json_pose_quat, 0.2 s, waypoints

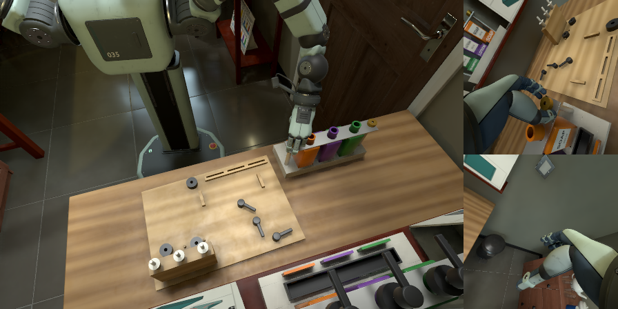R 475 -329 1239, 1 1 -100, 96 -29 0, 81, tips 13 -10 103, 18 89 104, 3 90 105, -11 90 102. L 406 453 934, -1 0 -100, -96 26 1, 35, tips 13 -16 105, 20 -63 105, 5 -63 105, -9 -34 55. Base. Camera 812 277 1536, -54 1 -84, 7 100 -3
{"right": {"position": [0.475, -0.329, 1.239], "rotation": [0.000, -0.803, -0.597, -0.004], "gripper": 0.081, "thumb": [0.013, -0.010, 0.103], "index": [0.018, 0.089, 0.104], "middle": [0.003, 0.090, 0.105], "ring": [-0.011, 0.090, 0.102]}, "left": {"position": [0.406, 0.453, 0.934], "rotation": [0.006, 0.607, -0.794, -0.001], "gripper": 0.035, "thumb": [0.013, -0.016, 0.105], "index": [0.020, -0.063, 0.105], "middle": [0.005, -0.063, 0.105], "ring": [-0.009, -0.034, 0.055]}, "base": [0.000, 0.000, 0.000]}

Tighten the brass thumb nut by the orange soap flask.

{"left": {"rotation": [0.005, 0.784, -0.621, -0.004], "thumb": [0.012, -0.016, 0.105], "index": [0.020, -0.062, 0.105]}}
